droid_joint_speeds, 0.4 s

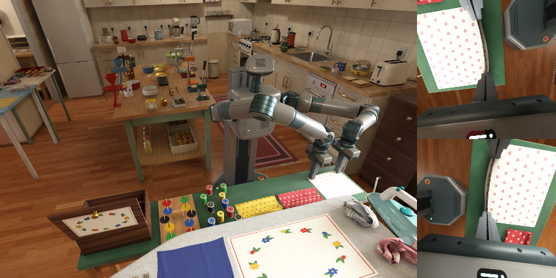R joints 119 -5 -119 94 -59 60 -5, 516 125 814, 0 0 -100, 100 -3 0, 2. L joints 86 55 -80 120 92 -97 -26, 517 285 813, 0 -1 -100, -100 2 0, 2. Torso joints 525. Base. Camera 1228 -625 1633, -81 22 -54, 28 96 -3

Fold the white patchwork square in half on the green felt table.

[0.06, 0.04, 0.08, -0.08, 0.08, 0.14, -0.10, 1.00, 0.10, -0.04, 0.06, -0.09, 0.10, -0.10, -0.03, 1.00, 0.001, 0.000, 0.000, 0.000]
